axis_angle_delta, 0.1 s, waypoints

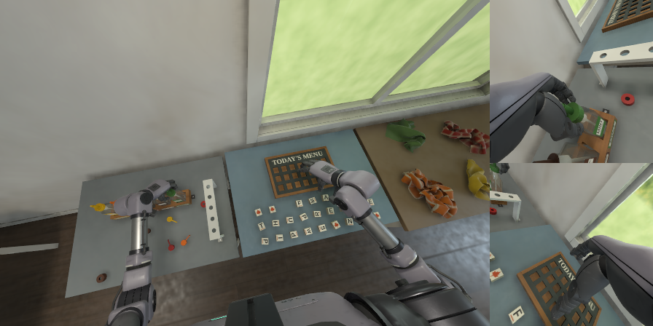R 350 -330 1091, 0 0 -100, 91 42 0, 96, tips 15 -12 123, 26 105 124, 5 106 125, -16 106 122, -40 102 103. L 450 323 953, -1 0 -100, -77 64 1, 42, tips 15 -18 124, 23 -76 125, 5 -75 125, -11 -41 66, -27 -38 59. Base. Camera 215 -11 1789, 35 -7 -93, -20 -98 0

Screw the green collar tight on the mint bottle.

right position: 0.0 0.0 0.0; rotation: 0.58 -0.62 0.53 0.2; thumb: 0.0 0.0 0.0; index: 0.0 0.0 0.0; ring: 0.0 0.0 0.0
left position: 0.1 -0.1 0.0; rotation: 0.00 -0.02 1.00 29.4; gripper: 4.3; thumb: 0.0 0.0 0.0; index: 0.1 -0.2 0.0; middle: 0.0 0.1 0.0; ring: 0.0 0.0 0.0; little: 0.0 0.0 0.0
base: 0.0 0.0 0.0
